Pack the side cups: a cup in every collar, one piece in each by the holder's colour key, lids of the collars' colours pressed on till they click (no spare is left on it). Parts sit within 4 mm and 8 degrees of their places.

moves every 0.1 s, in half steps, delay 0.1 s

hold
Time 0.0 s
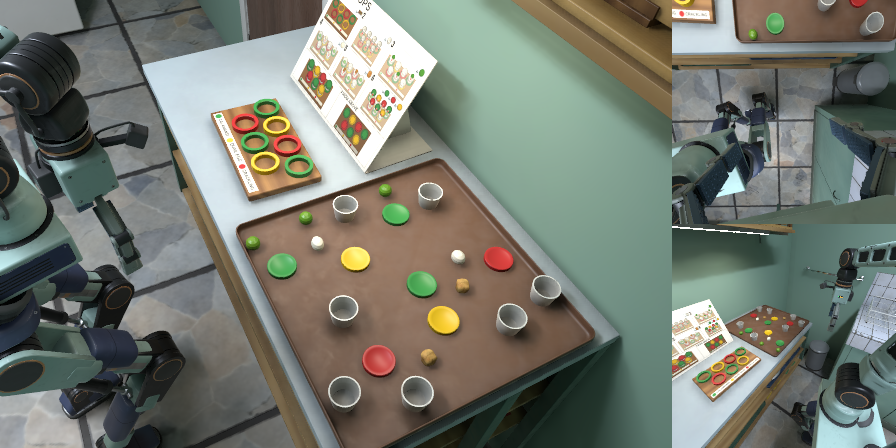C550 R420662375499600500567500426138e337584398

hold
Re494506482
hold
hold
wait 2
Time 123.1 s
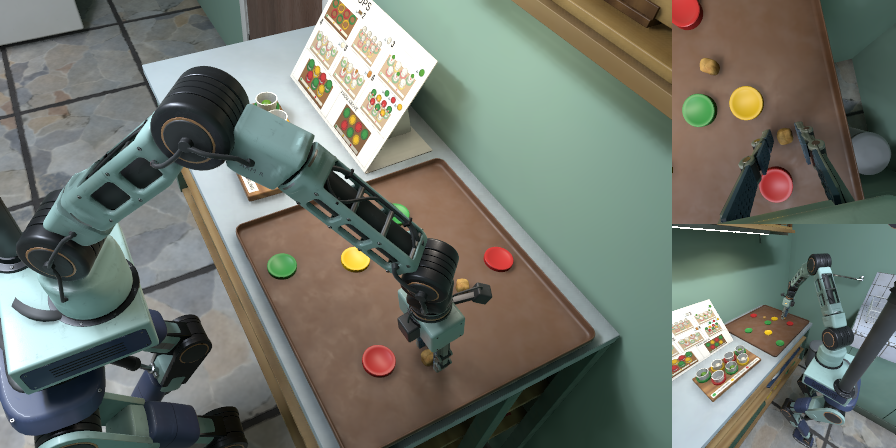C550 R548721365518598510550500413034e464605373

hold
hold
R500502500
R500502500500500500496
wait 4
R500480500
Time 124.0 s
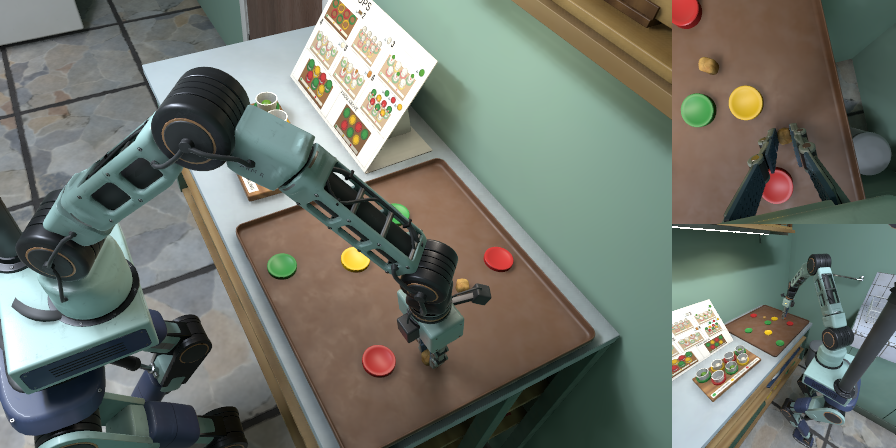C550 R548722365518598510549500413021e464605373

R500456500
R497432503500496500500
R493422513500490500500
R479422536500486500500
R462434559500482500500
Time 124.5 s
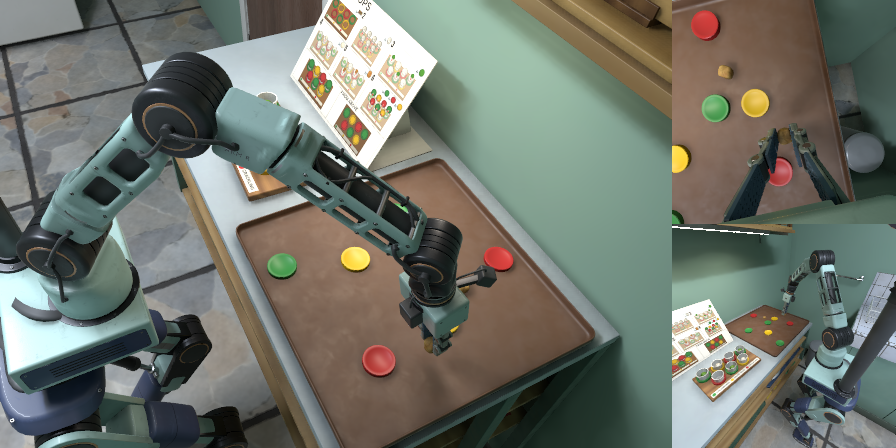C550 R547706367518598511553500416021e456598375

R449456578500478500500
R443478587500476502500
R442494590501476502500
R442498590501474502500
R440500590501474502500
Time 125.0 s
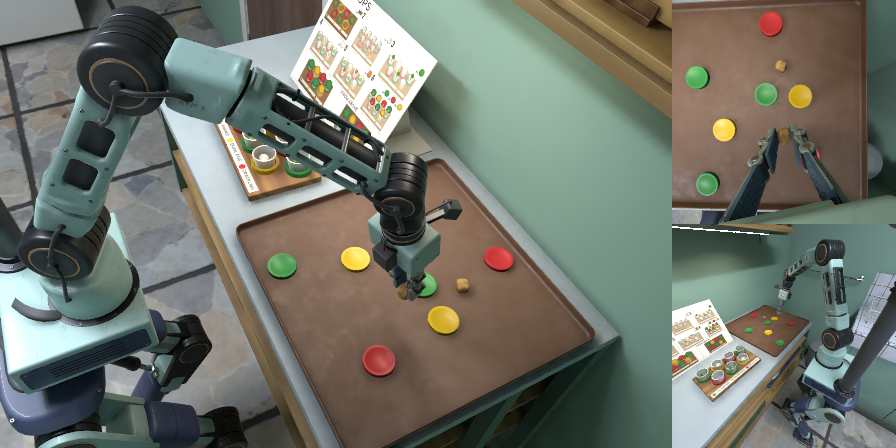C550 R532698389516598514570499429021e442590381

R440500590500472502500
R439500592500472500500
R441500592502472500500
R439500592501472502500
R442500589501470502500
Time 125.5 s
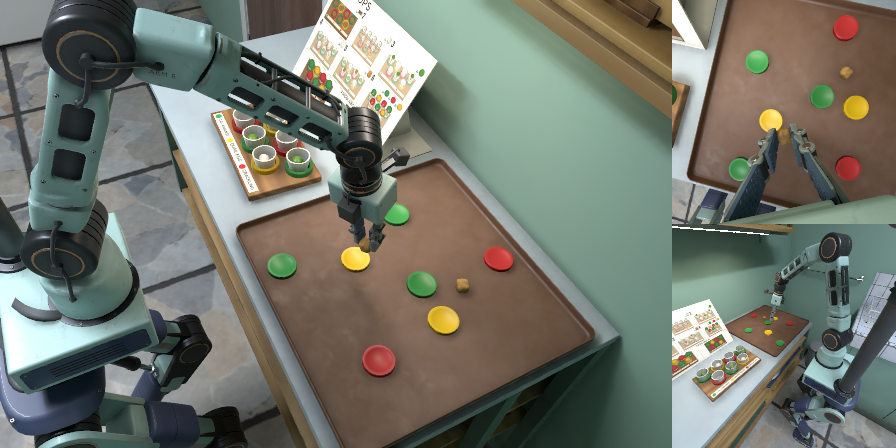C550 R516698414511598517586499449021e433586386

R440500590500470500500
R440500590500470500500
R439500592502470500500
R440500590501470502500
R439500592501470502500
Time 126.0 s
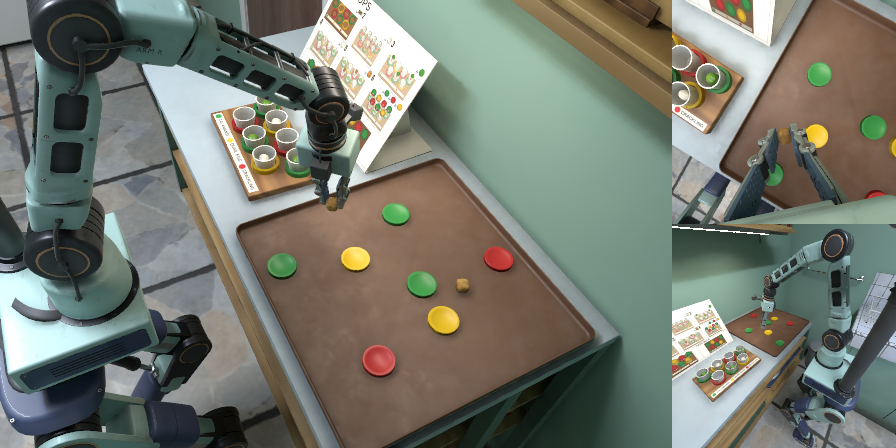C550 R499698438506598520597499476021e429585390

R440500590502472500500
R440500590500472500500
R440500590500472500500
R439500592502472500500
R442500590502472500500
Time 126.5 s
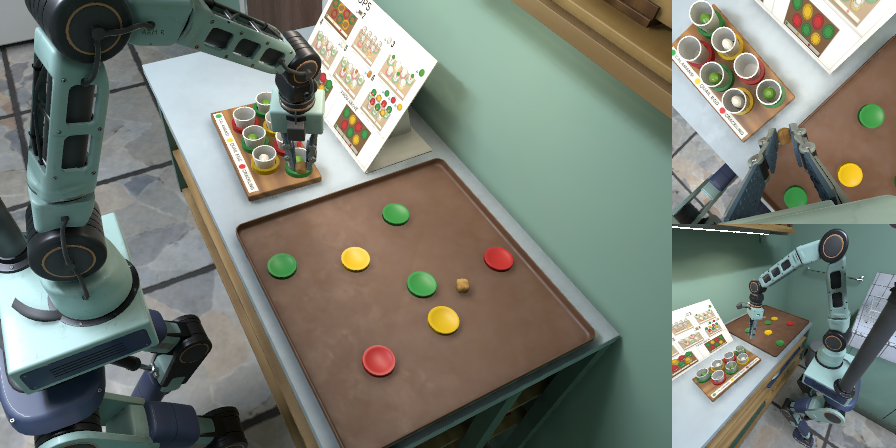C550 R483698463500598520600500503021e429586397

R440500590501474502500
R439500592502474500500
R438500591502474500500
R440500590500476500500
R440502590500478500500
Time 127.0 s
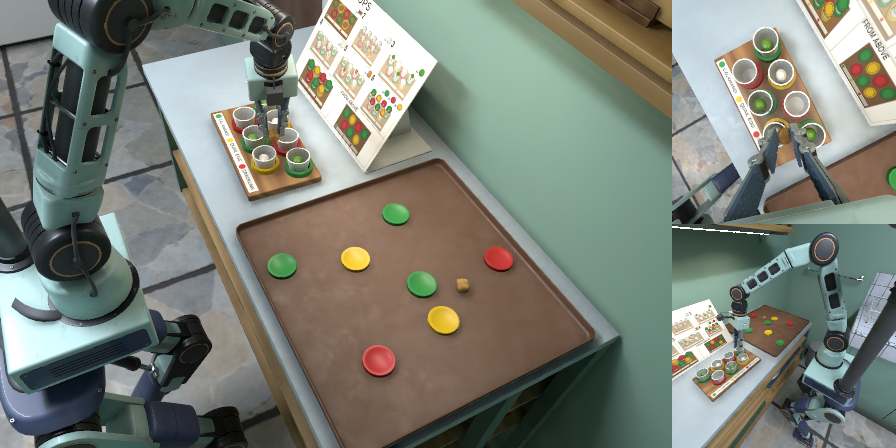C550 R467698488494598519596500527021e433590408

R442502589502480500500
R444500583502484500500
R451500572502488500500
R460500558
R473500543
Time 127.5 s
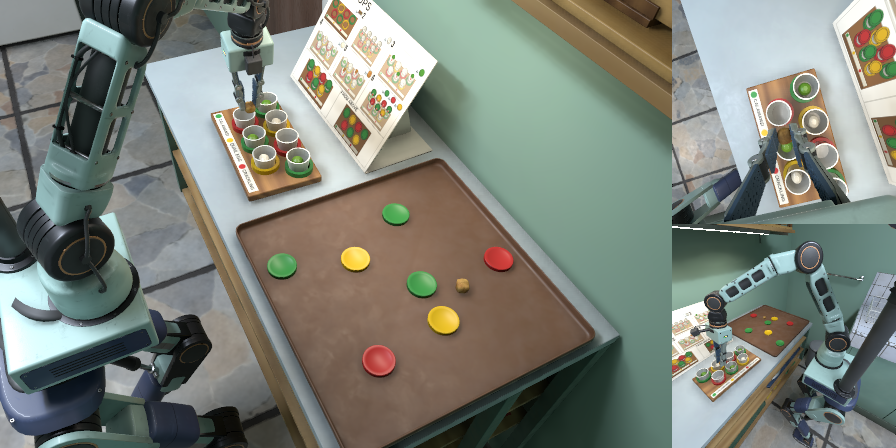C550 R452698510491598518591500542021e435596421

R483500525
R493500513
hold
hold
hold
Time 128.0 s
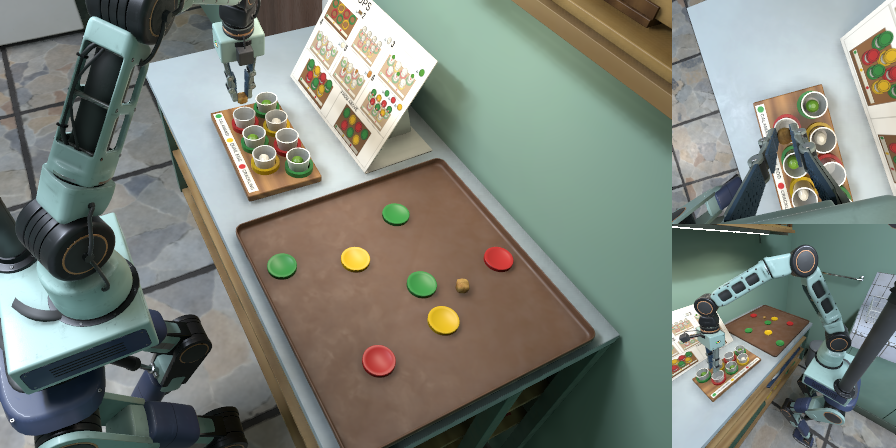C550 R449698515491598519591500541021e434597423

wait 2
R500512500
R500524500
R500534500
R500536500
R500532500
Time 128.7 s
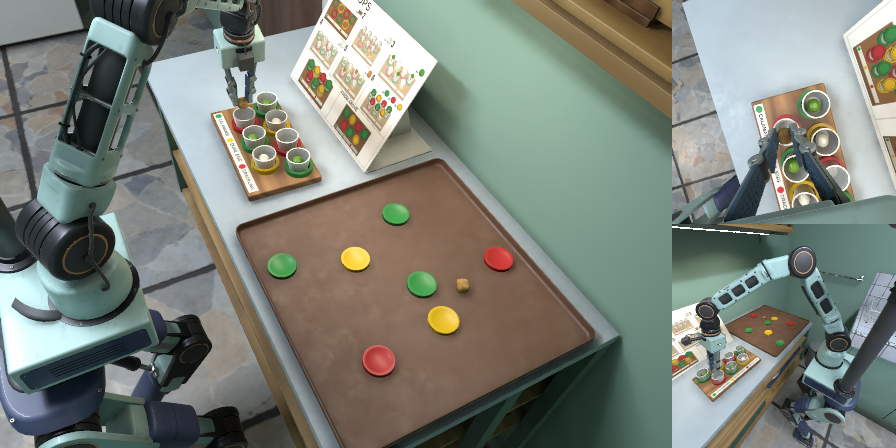C550 R449704515491598519591500541021e436599425

R500526500
R500518498
R500510498500500500510
R500504500
hold
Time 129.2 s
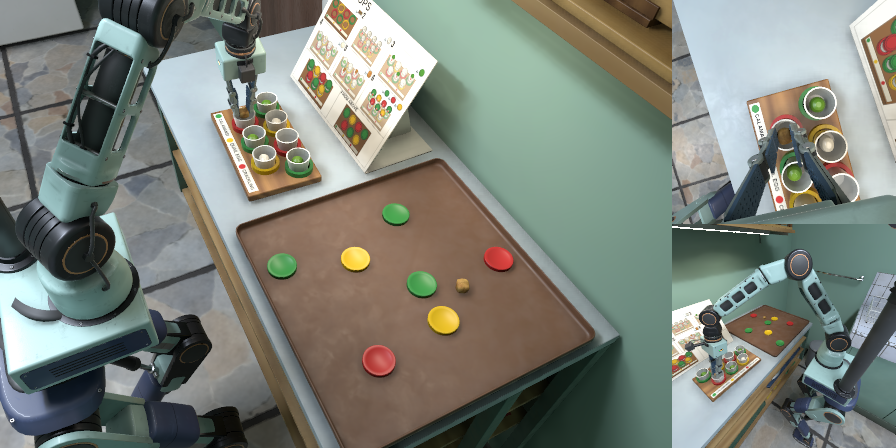C550 R449709514491598519591500541024e437600426

hold
hold
hold
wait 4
R502480499
R507460496500500500510
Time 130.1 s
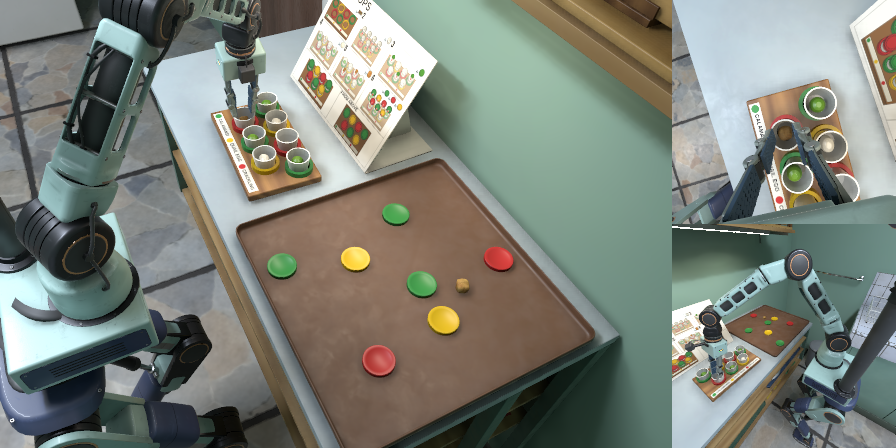C550 R449708514491598519591500541032e436600426

R524454479500502500500
R544462457500504500500
R565476440500506500500
R575490430500506500500
R578502429500508500500
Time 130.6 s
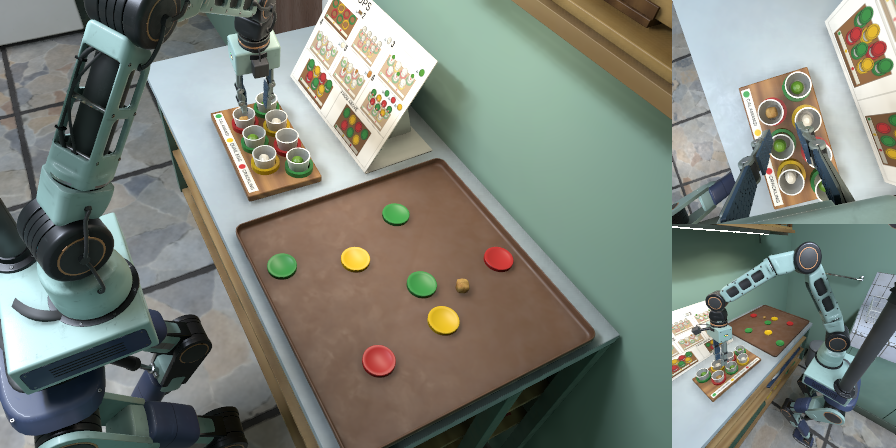C550 R462699502492598520593500538042e437594415

R578504429498510500500
R578504427498510500500
R578504427500510500500
R580504428500512500500
R581504426498512500500
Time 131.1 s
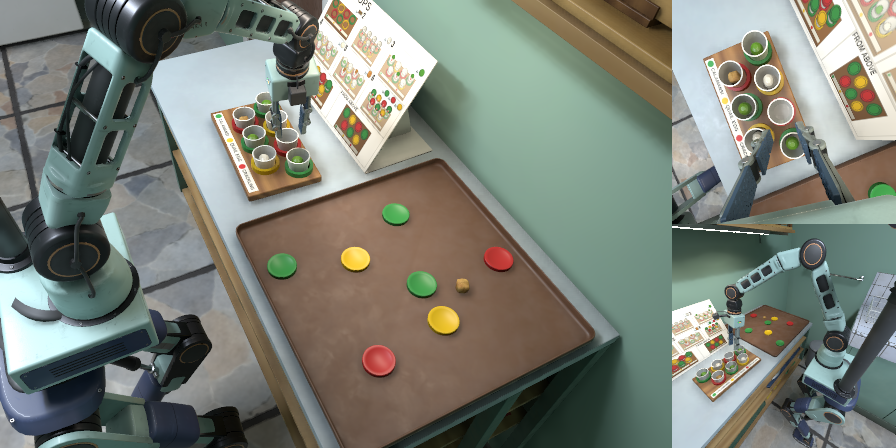C550 R484700482494598521596500529042e441593405

R578506427498510500500
R576506427498512500500
R578506427500512500500
R580504428500512500500
R580504428498512500500
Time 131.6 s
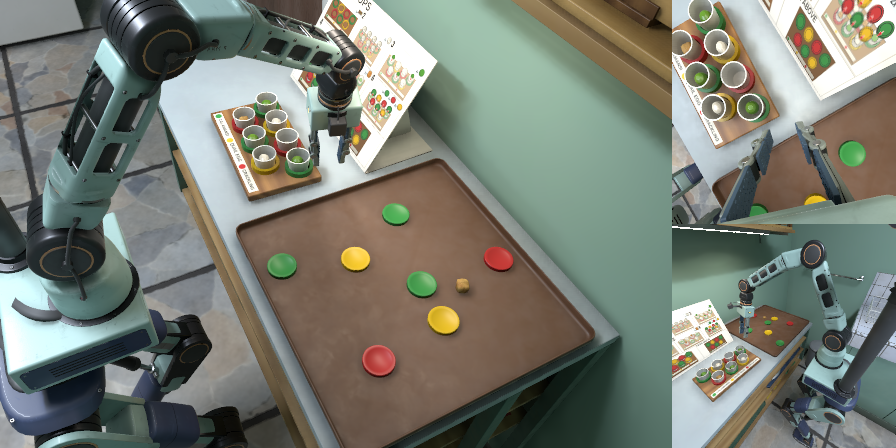C550 R505702463496598521598500518042e448594398

R578504427498512500500
R578506427500512500500
R578506429500512498500
R578506427499512498500
R578504429498510500500
